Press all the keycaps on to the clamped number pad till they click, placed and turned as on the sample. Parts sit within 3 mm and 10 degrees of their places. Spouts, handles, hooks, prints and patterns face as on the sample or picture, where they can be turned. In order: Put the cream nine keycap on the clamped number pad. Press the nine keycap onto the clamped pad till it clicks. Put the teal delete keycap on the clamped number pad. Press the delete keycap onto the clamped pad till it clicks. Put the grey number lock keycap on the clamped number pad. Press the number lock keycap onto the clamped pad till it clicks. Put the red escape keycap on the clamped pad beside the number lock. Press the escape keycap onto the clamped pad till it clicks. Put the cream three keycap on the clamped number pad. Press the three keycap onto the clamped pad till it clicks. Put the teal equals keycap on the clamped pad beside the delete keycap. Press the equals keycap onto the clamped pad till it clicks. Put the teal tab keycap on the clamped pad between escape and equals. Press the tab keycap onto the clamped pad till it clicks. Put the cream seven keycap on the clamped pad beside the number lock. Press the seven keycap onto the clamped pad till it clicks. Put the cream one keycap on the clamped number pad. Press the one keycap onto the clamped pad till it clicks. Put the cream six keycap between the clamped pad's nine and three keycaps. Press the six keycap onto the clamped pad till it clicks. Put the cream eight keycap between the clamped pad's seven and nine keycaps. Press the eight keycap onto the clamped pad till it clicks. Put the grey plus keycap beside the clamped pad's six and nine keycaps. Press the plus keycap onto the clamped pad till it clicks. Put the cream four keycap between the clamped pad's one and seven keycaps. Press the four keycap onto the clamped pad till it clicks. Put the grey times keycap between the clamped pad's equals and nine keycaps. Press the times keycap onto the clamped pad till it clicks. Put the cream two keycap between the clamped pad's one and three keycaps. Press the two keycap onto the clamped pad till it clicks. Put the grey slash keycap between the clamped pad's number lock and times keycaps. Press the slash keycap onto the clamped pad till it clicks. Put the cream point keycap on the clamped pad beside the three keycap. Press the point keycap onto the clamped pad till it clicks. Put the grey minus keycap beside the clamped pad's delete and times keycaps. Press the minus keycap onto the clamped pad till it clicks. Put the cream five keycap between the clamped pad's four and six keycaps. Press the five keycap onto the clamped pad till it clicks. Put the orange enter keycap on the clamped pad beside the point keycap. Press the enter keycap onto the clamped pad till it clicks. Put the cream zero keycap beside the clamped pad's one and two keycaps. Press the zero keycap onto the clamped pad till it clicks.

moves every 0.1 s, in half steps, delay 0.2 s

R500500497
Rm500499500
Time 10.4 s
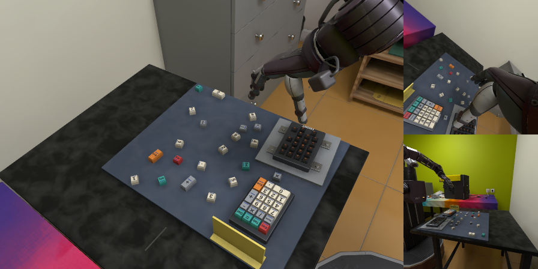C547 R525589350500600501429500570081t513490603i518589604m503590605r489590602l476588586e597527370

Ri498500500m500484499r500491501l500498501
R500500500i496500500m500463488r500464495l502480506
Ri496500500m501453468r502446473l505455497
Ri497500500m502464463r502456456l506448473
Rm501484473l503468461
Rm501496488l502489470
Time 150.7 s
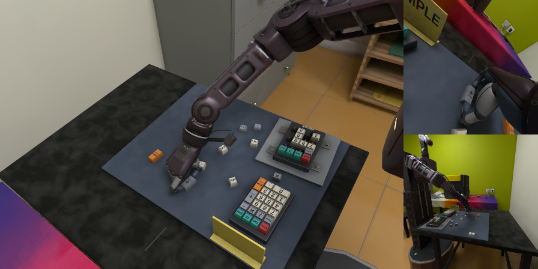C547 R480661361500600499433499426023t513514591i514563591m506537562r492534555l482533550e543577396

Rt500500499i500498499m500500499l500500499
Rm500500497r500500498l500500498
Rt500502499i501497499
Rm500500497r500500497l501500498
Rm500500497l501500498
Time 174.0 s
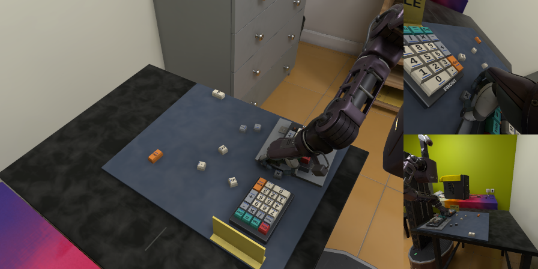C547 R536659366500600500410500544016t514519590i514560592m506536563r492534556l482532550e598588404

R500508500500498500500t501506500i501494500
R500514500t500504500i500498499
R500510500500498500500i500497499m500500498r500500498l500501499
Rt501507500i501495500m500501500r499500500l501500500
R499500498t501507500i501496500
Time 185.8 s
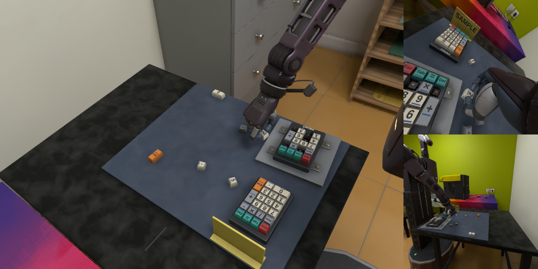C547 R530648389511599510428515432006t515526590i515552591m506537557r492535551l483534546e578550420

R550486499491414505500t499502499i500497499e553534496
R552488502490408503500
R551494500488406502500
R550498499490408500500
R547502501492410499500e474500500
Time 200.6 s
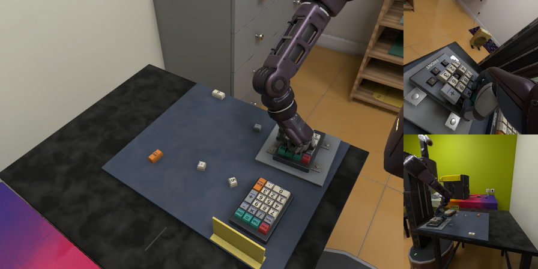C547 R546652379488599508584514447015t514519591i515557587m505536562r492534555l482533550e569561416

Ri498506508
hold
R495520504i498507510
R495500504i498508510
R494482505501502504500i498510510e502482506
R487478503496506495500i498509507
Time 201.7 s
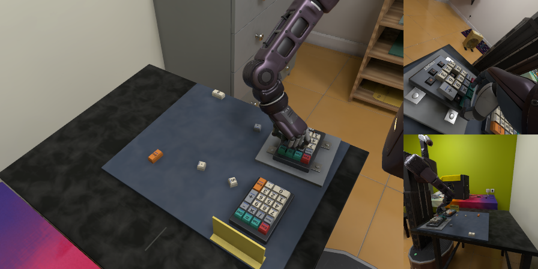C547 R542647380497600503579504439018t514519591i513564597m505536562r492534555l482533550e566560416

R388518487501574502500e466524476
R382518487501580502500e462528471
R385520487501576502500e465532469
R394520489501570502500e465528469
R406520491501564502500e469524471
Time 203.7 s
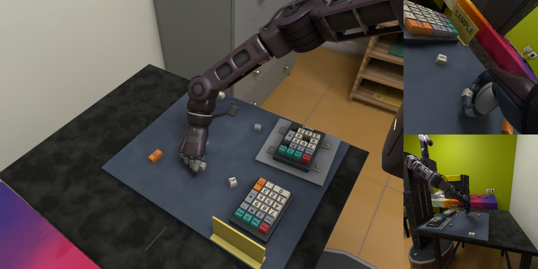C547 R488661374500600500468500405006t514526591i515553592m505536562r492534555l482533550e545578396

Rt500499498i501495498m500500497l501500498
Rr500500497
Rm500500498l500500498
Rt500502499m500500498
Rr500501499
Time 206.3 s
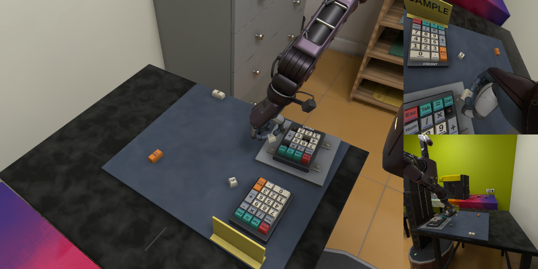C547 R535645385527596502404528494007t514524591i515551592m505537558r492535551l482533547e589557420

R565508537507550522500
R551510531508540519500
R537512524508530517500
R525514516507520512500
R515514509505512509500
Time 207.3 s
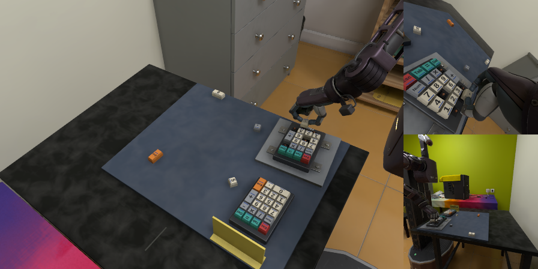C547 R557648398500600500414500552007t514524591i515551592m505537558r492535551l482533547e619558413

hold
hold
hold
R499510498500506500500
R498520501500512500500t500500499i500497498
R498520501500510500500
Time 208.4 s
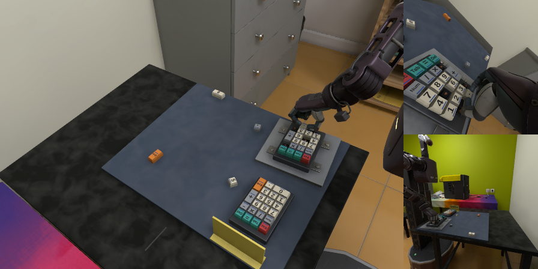C547 R557652398500600500418500557007t514523590i515550591m505536558r492535551l482533547e616561413

hold
Ri500499500r499500500
R500502500t500498500i500501500r500500499
Rt500496501i500503500
R499500498t499494501i499505499
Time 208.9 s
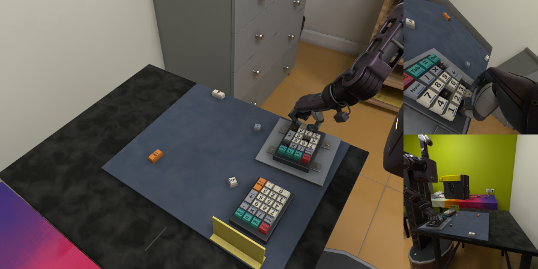C547 R557652398500600500418500557007t514524590i515550592m505536558r492534552l482533547e616561413

R499492498t500497500i499508500m500500502r500500502l500500501
R499486498499500498500m500500503r500499502
R502482499496500495500r500499502
R505482493493500491500m500500502r500500502l500500501
R517488486490500485500r500500502l500500501
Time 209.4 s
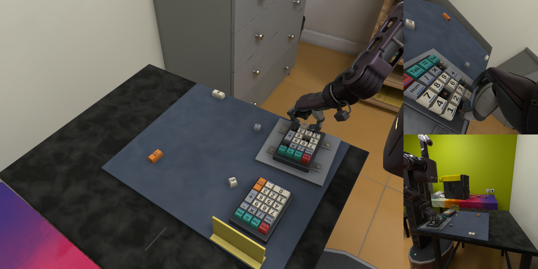C547 R557651398500600500418500557016t514519591i514558591m505536560r492534553l482533547e617560413

R526494482488500482500l500500501
R519498485l500500501
R508498494496500495500l501500502
hold
R499500498
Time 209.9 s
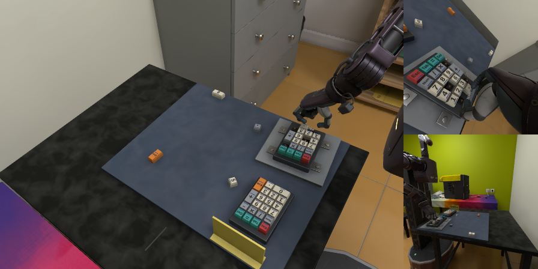C547 R562648395511599492419514557016t514519591i514559591m505536562r492534555l482533549e619557413

hold
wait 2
R497500500
hold
hold
R500500500
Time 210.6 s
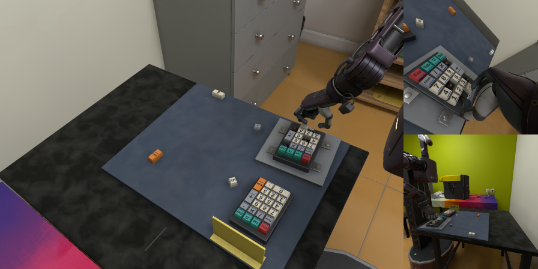C547 R562649395512599491419515556016t514519591i514559591m505536562r492534555l483533550e619557414

hold
R497502500504500505500
R494504502509502511500
R488506504512502516500e493510501
R482508509511504514500
R479508509509504511500
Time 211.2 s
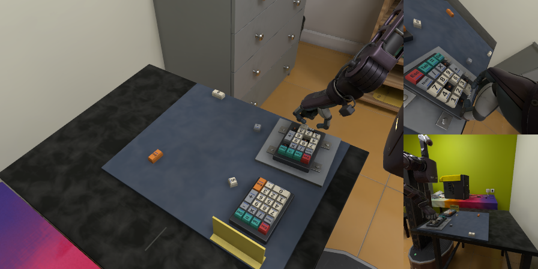C547 R561649396507600495419508558016t514519591i514559591m505536562r492534555l483533550e619558413

R485506507504504505500
R491502502
R496500501
hold
hold
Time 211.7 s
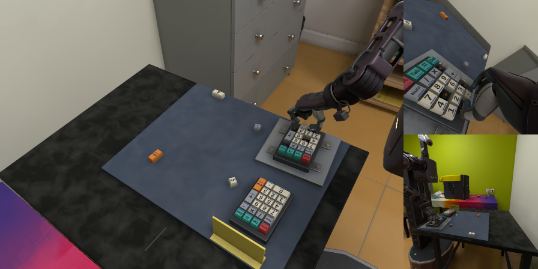C547 R558651398500600500420500560016t514519591i514559591m505536562r492534555l483533550e616560414

R499506498t500506500i500494500
R499514498t500504500i500499500
Rt500503499i500498499m500500498r500500499l500500498
R499504498t500507500i500495500m500500501r499500500l500499500
Rt500502500i500495500m500500501
Rt500502500r500500501l500500501
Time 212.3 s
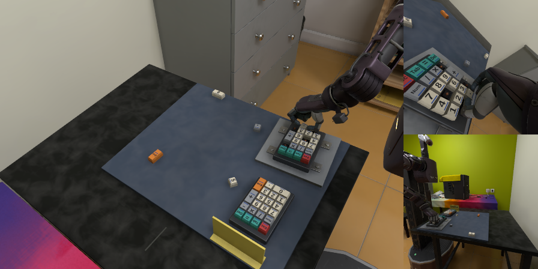C547 R557653398500600500420500560011t514523590i514557591m505536562r492534555l483533550e615562414

Rt500497500i500499500
Rt500500499i500498499m500500498r500501499l500501499
Rr500500498l500500498
Rt501502499i501497499m500500497r500500497
Rl500500498
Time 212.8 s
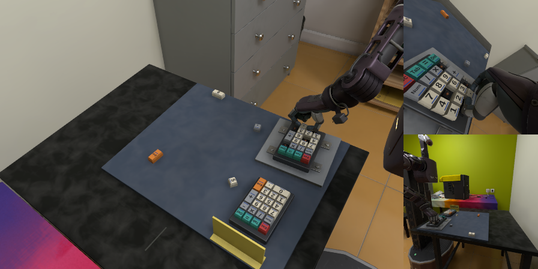C547 R557653398500600500420500560007t514524590i515552592m505536562r492534555l482533550e615562414

Rm500500498r500500498l500500498
Ri500497499m500500498r500501498
R499498498500492500500l500501499
R499498498500486500500
R500500500500490500500
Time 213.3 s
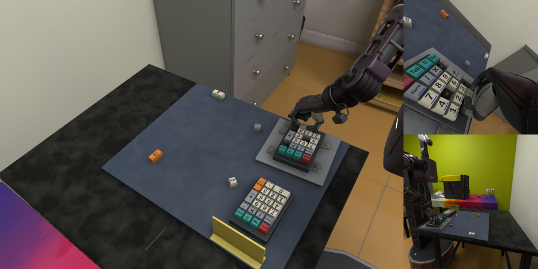C547 R557653398500600500420500560007t515525590i515552592m505536558r492534552l482533547e615562414

hold
hold
hold
Ri500499500
R499500498t499500500i500499500
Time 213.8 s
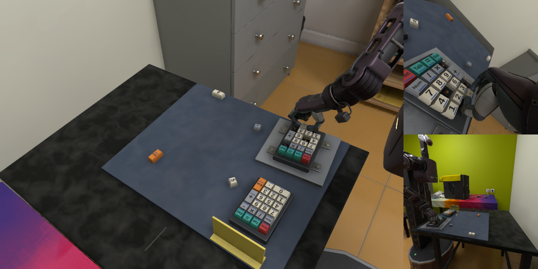C547 R557653398500600500416500555007t515525590i515552592m505536558r492535551l482534546e616561414

Rt500498500i500502500
Rt500495502i500504500
R499492498t500493501i499508500m500500501r500500501l500500501
R499484498t499497500i499506500m500500503r500500502
R503480498496500495500t499499499m500500504l500500501
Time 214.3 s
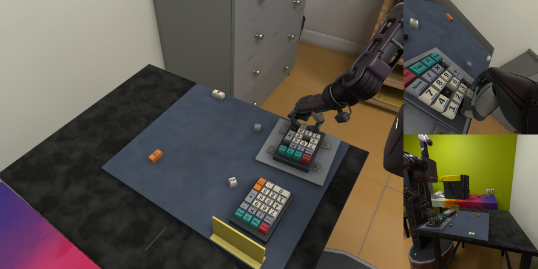C547 R557653398500600500416501555011t515522591i515555592m505536558r492535551l482534546e616561414

R506482495494500489500r500500502l500500501
R517486489490498485500l500500501
R524494486489498483500r500500502l500500501
R518498488491500489500m500500501
Rr500499502l501499502
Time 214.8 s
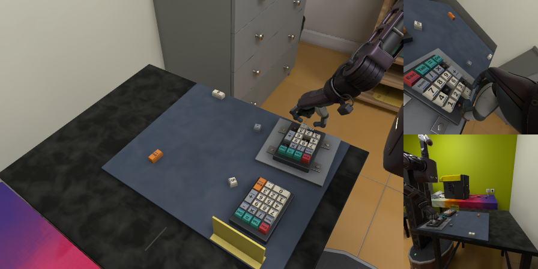C547 R560649396508599495416510554016t514519591i514560592m505536562r492535554l481534548e618557414

Rr500499501
hold
hold
R503504498
R505510496
R503516498
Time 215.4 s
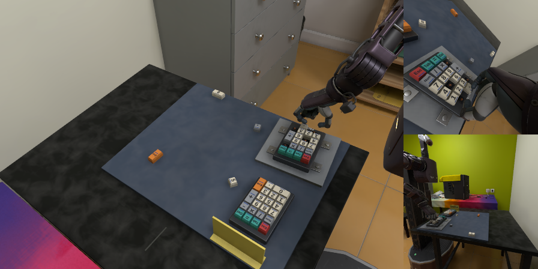C547 R562649395512599492417514554016t514519591i514560592m505536562r492534556l482533550e619556414

R499520498
R499524498
R502530496500500497500
R503528495
Ri498505506
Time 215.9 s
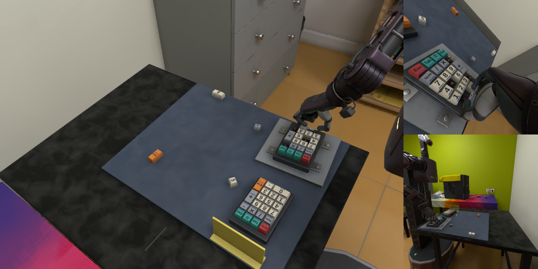C547 R562652395510599493417513554014t514519591i515556588m505536562r492534556l482533550e617558414

Ri498506508
Ri498507509
R506518495i497509510
R506500495i497510511
R505482493i497511510
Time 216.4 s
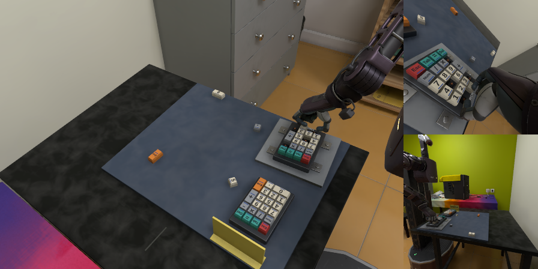C547 R562652396510599494417511554014t514519591i515555586m505536562r492534556l482533550e617559414

R499478498502498503500i498509507
R488482504508496514500
R471488508510494515500i501497497
R454494513510492513500i501494495
R433502522506490508500e462514513
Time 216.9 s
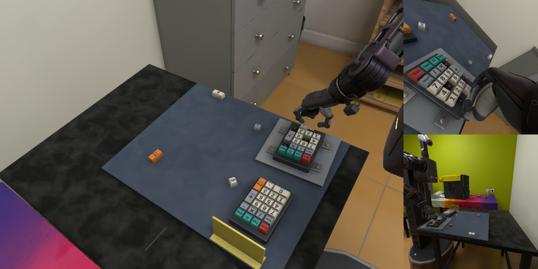C547 R561648396505600496415506553019t514519591i512566597m505536562r492534556l482533550e620556413

R422508527502488503500
R414512530500486500500i500499499
R416518529500486500500
R427526524500488500500
R441534519500490500500
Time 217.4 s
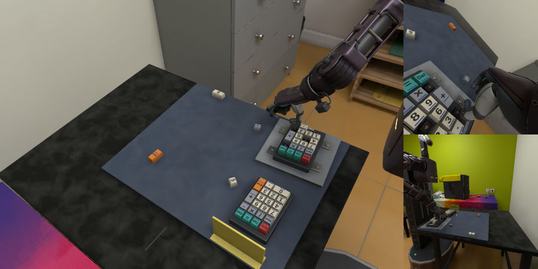C547 R542650402500600500410500543016t514519591i514560592m505536562r492534556l482533550e610560416

R456532515500492500500
R467526511501494502500
R478518507
R487514503500498500500
R493508501e486500501
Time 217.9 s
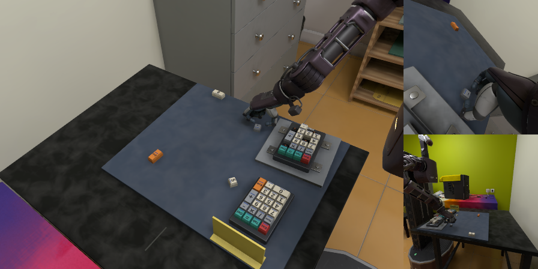C547 R529657407500600500407500536016t514519590i514560592m505536562r492534556l482533550e597566417

hold
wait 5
R502498499
hold
hold
hold
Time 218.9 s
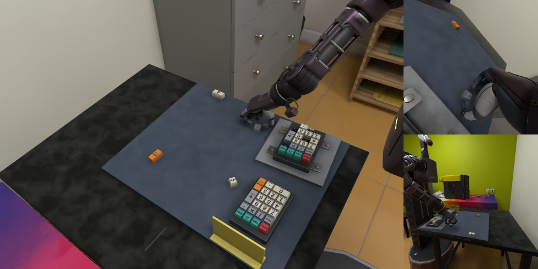C547 R528659407500600500407500536016t514519590i514560592m505536562r492534556l482533550e595567417

R499508498500498500500t501510500i501489500
R499514498500496500500t500502499i500497499m500500499r500500499l500500499
R499510498t501503500i501496500m500501500r499500500l500499500
Rt500502500i500499500l500499500
Rt500499500i501496500m500500499r500500499l500500499
Rt500501500i500496500m500499500r501500500l500501500
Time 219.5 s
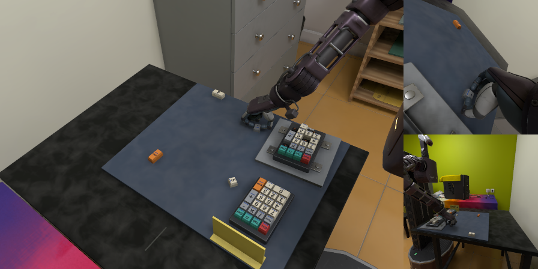C547 R528661407500600499406500534009t514524590i515554591m505537562r491533555l482532550e594568416

Rt500503500i500496500
Rm500500501r500500501
Rt500501499i500498499
Ri501497498m500500498r500501498l500500498
Rr500500497
Rt501503499i501496499m500500497
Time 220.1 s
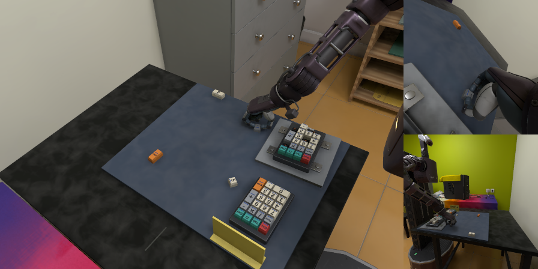C547 R528661407500600500406500534006t514525591i515551592m506536562r492533556l482533550e594568416

R499498498m500500498r500500498l500500498
R495490494500494497500
R490480487498484491500i500497498m500501498
R477474475494470474500r500501499
R467472465492456458500e388430517
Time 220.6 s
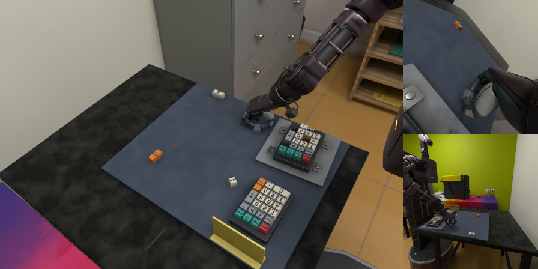C547 R528659407502600499405502531006t515524591i515550592m506536559r492534552l482533547e594567416

R461472457495440455500e370432504
R463474450500426464500e376442489
R469478445502414480500e411464484
R476482445502410496500e449484487
R486486447497406505500e479498493
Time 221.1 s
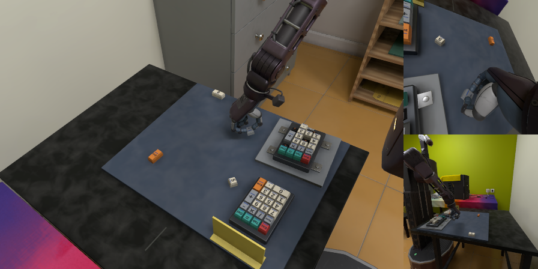C547 R520653397532595506407532481007t515524591i515551592m506537557r492535551l482533547e569553418

R495488453493404511500e507516499
R504488461489406512500e531536504
R515490468486410508500e532538502
R523490474482410507500
R528490478479406506500
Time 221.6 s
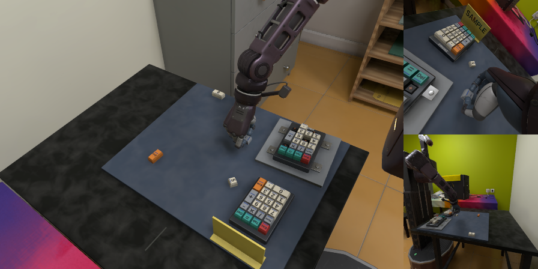C547 R518650386513597522450525417007t515524591i515550592m506537557r492535551l482533547e565555417

R536490484480404503500
R544490488480406501500e491510495
R551490493482408497500e483500495
R553490499486414496500e483498495
R554492503492424493500e485496497
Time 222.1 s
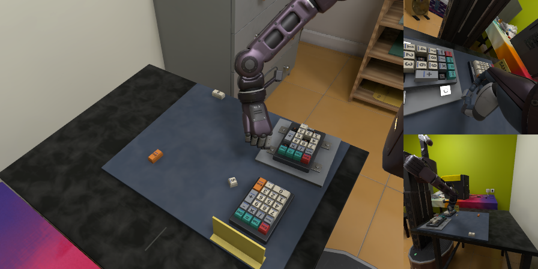C547 R527647381498600507529507405007t515524591i515550592m506537557r492535551l482533547e567561416

R551494503496434495500t499503499e483488498
R544500504498446497500e486488498
R535506505499458498500
R527510504502472499500
R518510501502482499500
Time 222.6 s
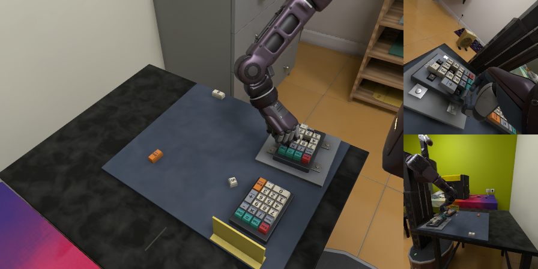C547 R540646382500600499579500439007t514524591i515550592m506537557r492535551l482533547e564559415

R509506498
hold
hold
hold
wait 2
R502508499501502502500
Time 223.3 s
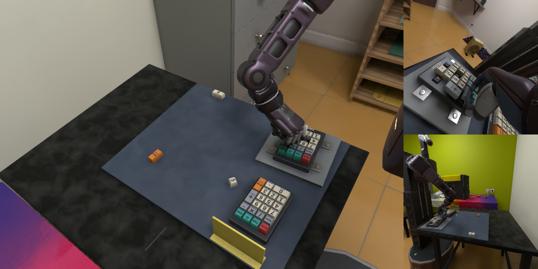C547 R543648382500600500585500448007t514524591i515551592m506537557r492535551l482533547e563559415

R503516500501504502500t500503498
R502516499500504500500i501497499
R500512497m500499501
hold
Rt500502499i500497499
R500500500r500500501
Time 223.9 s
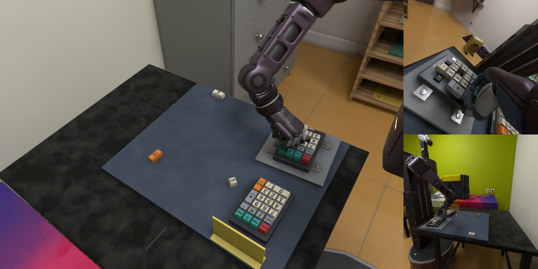C547 R543651382500600500584500446007t514525591i515551592m506537558r492535551l482533547e563561414

hold
Rt500501499i500498499
Rt500501500i500499500r500500499
R500502497t500499500i500501500r500500499
Rt500496500i500503500
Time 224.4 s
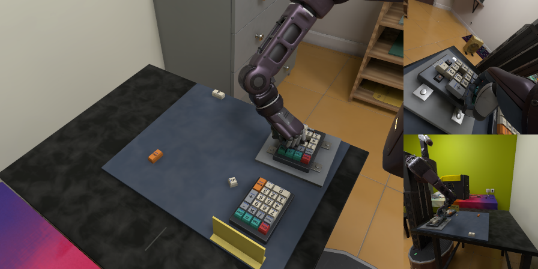C547 R543651382500600500584500446006t514525591i515551592m506536558r492535552l482533547e563562414

Rt500494500i500506500
R499496498t500494500i499511500m500500502r500500502l500500501
R499490498501500502500t500498500i499511500m500500503r500499502
R497486500504500505500i499506500r500499503
R491486502506500511500i499500500m500500502l501500503
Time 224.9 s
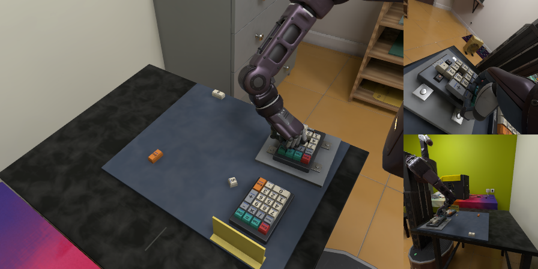C547 R543651382500600500584500446014t514519591i515556592m506536559r492535552l482533547e563562414

R479490506510500515500i500497500r500500502
R470494511512500518500
R478498507
hold
R499500498501500502500
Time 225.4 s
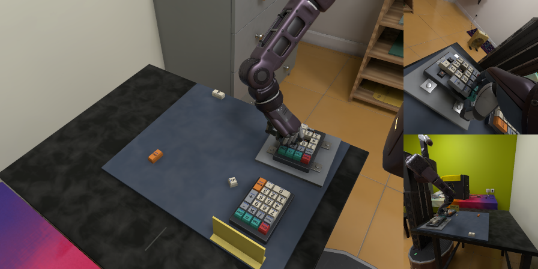C547 R539648384490599507583512446016t514519591i514560592m506536562r492534555l482533550e565558416

hold
hold
R498504501
R497510502
R497516500
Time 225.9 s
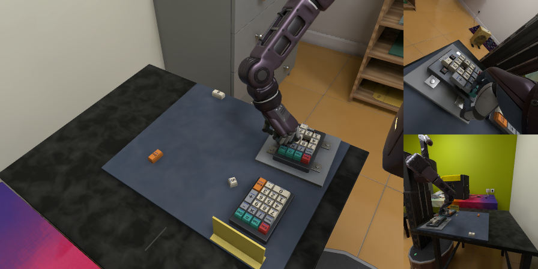C547 R538649385487599508583515446016t514519591i514559592m506536562r492534555l482533550e565558416

R499520498e491508495
R499524498
R497530500
R497526502i499503504
Ri498506506
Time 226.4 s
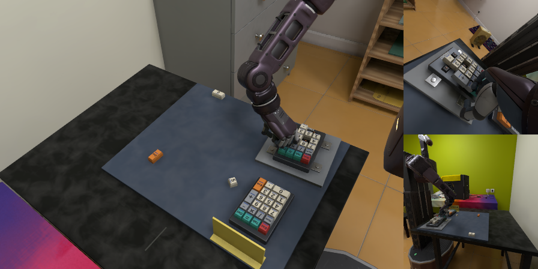C547 R538652385488599508583514446015t514519591i515557588m506536562r492534555l482533550e563560415

Ri498507507
Ri498508508
R497518502i498509509
R497498502i497510510
R495480504501500502500i497511510
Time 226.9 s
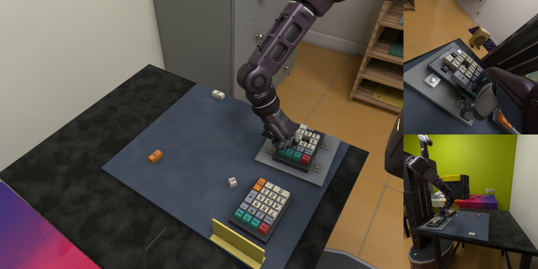C547 R538652385489599507583513446014t514519591i515555587m506536562r492534555l482533550e563561414

R492476499496504495500
R486480488490508487500i499507502
R471488477489518486500i501498497
R458498467490526487500i501494495
R444508455494536492500i501494496e460522476
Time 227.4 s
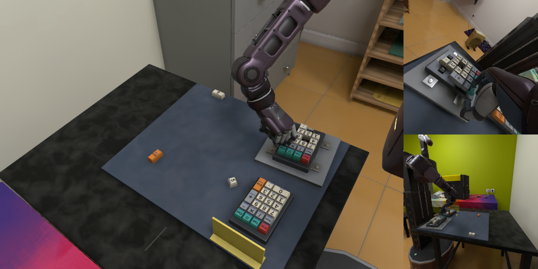C547 R536648384495600503582506442019t514519591i512566597m506536562r492534555l482533550e562559415

R436518446498544497500e460524473
R430522441500550500500
R431524442501550502500
R438524447501544502500
R448524454501536502500
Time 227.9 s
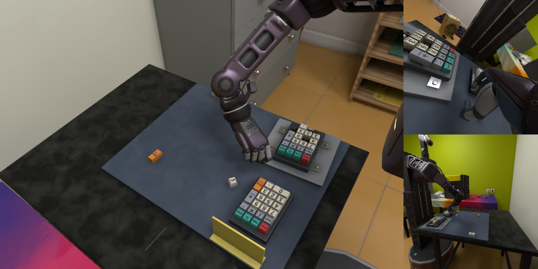C547 R520651371500600500555499417016t514519591i514560592m506536562r492534555l482533550e553565408

R460522466501528502500
R468520472500524503500
R479518481500516500500e488512484
R488512489500508500500
R493506495
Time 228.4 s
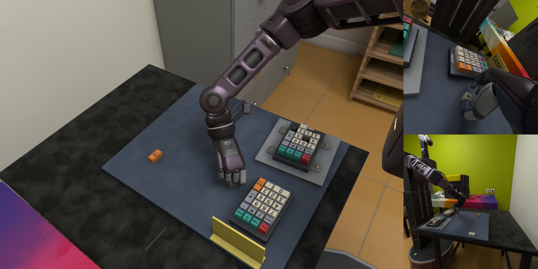C547 R509657362500600500529500404016t514519591i514560592m506536562r492534555l482533550e548573401

R499502496
R500500497
hold
R500500497t500504500i501493500
R500508497t500510500i501489500
R500514497i501494500
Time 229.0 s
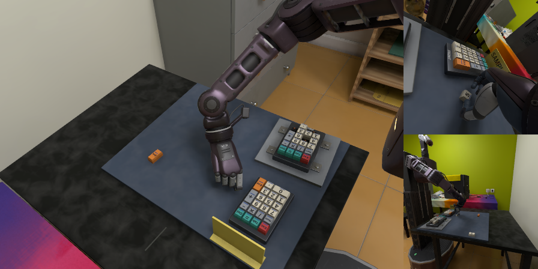C547 R507659361500600500527500404016t514519591i514559592m506536562r492534555l482533550e546574400

Rt500506500i500497499
R499504498t500498499i500497498m500500499r500500499l500500499
Ri501496498m500500498r500500498l500500498
Rr500500497
R502500499t501501499m500500498l500500498
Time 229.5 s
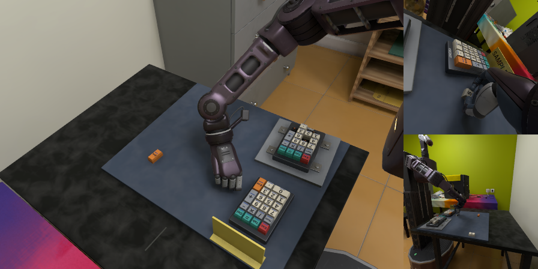C547 R507661360500600500527500404006t514525591i515552592m506536561r492534555l482533550e546575399

Ri500498500m500500498r500500498l500500498
Rr499501498
Rm500501498
hold
hold
